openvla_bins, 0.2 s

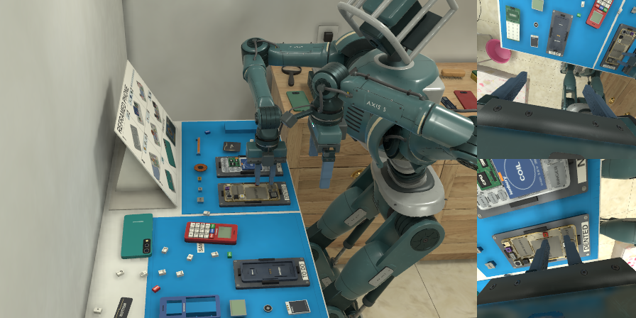R 76 61 1648, -3 84 55, 100 -2 9, 29. L 176 16 1232, -3 82 57, -8 -57 82, 110. Base. Camera 1032, 3 -82 -57

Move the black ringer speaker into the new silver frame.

143 142 113 133 128 129 67 128 128 128 128 128 128 255 128 128 128
